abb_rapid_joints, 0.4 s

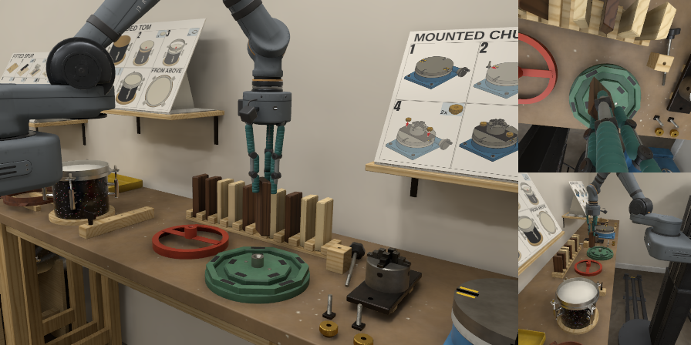R joints 23 9 32 111 -12 44 -96, 502 -245 179, 0 0 -100, 81 -59 0, 27. Torso joints 876. Base. Camera -251 -778 414, 79 58 -22, 59 -81 1
MoveAbsJ [23.1,8.7,32.0,110.6,-11.7,43.7,-96.5], vmax, fine, tool0;
g_MoveTo 27.4;
Set_torso [876.0];
Set_base [0.0,0.0,0.0];

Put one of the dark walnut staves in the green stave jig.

MoveAbsJ [22.9,8.6,31.8,110.8,-11.6,43.8,-96.4], vmax, fine, tool0;
g_MoveTo 17.8;
Set_base [0.0,-73.8,0.0];
